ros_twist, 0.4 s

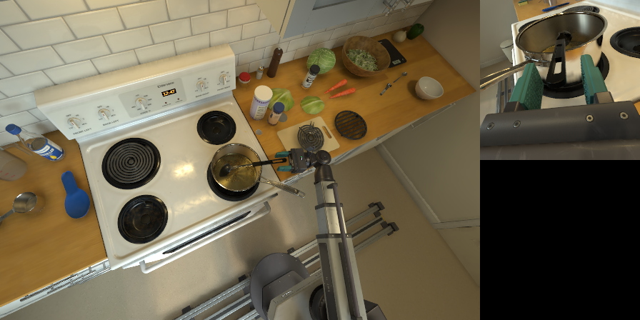R 623 -64 128, 34 94 -1, 94 -34 0, 50. Base. Camera 440 308 937, 29 -25 -92, -43 -90 11

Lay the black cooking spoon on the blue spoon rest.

twist: {linear: {x: 0.000, y: 0.003, z: 0.000}, angular: {x: 0.00, y: 0.00, z: -0.02}}
gripper: {position: 0.001}
cmd_vel: {linear: {x: 0.000, y: 0.000}, angular: {z: 0.000}}
